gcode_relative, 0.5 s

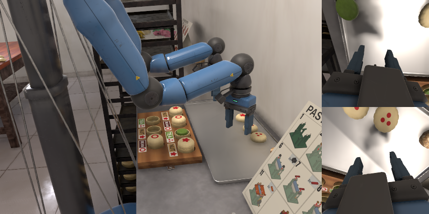R 532 -90 69, 0 0 -100, 61 -79 0, 65. L 524 212 69, 0 0 -100, -9 -100 0, 50. Base. Camera 242 -934 544, 3 91 -40, 100 -6 -7

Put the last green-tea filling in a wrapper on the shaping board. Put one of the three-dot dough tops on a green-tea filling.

T1 G91 G1 X69.4 Y13.1 Z-11.2 A-0.2 B0.0 C10.6 S65.0
T2 G91 G1 X66.6 Y57.3 Z-10.6
